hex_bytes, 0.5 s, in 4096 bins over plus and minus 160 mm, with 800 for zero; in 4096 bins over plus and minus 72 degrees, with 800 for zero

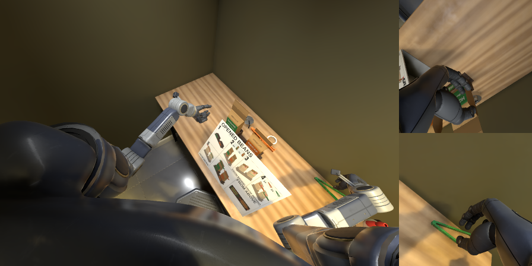R 681 696 100, 11 99 -3, 80 -7 59, 19, tips 15 29 125, 24 64 125, 6 64 125, -10 40 67, -21 39 60. L 50 604 494, 83 21 52, 19 -98 9, 31, tips 15 -24 125, 24 -70 126, 6 -70 125, -10 -40 66, -22 -39 59. Base. Head 17 61. Camera 1620, 0 87 49, 100 0 0

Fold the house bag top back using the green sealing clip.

67F8E1A9E7FD7EE870CDA8008008008008008008008008008008008008008008007FE801803800800800AA3800800800800800800800800800800800800800800800800800800800800
